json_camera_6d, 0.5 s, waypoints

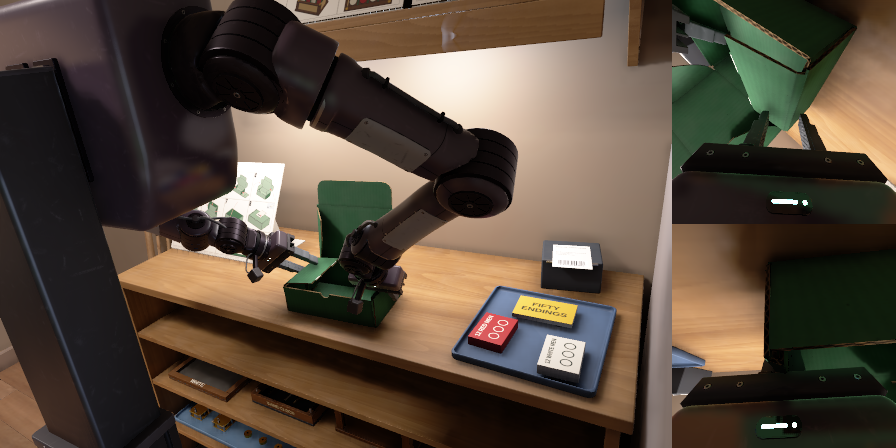R 124 160 1068, 39 50 78, -87 -7 48, 9. L -72 100 1153, 78 36 51, -62 51 59, 42. Base. Camera 1368, -12 -93 -35
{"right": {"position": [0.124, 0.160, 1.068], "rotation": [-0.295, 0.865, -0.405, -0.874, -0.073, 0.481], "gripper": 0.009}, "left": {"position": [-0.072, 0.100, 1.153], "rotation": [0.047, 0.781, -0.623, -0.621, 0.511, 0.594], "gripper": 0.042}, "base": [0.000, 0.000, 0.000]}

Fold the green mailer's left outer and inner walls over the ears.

{"right": {"position": [0.126, 0.167, 1.071], "rotation": [-0.284, 0.875, -0.393, -0.877, -0.072, 0.475], "gripper": 0.000}, "left": {"position": [-0.061, 0.118, 1.154], "rotation": [-0.133, 0.867, -0.481, -0.807, 0.187, 0.561], "gripper": 0.042}, "base": [0.000, 0.000, 0.000]}
